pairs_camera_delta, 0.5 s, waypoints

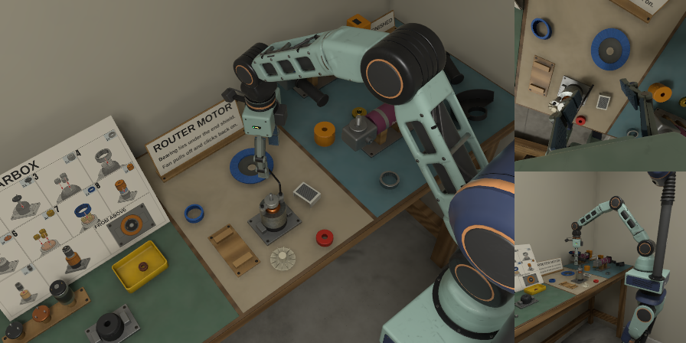R 27 -38 1267, 11 60 79, 25 -79 56, 88. Base. Camera 1118, -10 -60 -80

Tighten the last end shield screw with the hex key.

position x=+73 y=+12 z=-17 rotation rx=-1.4 ry=-8.9 rz=-11.1 | base forward=+0 left=+0 turn_left=+0.0
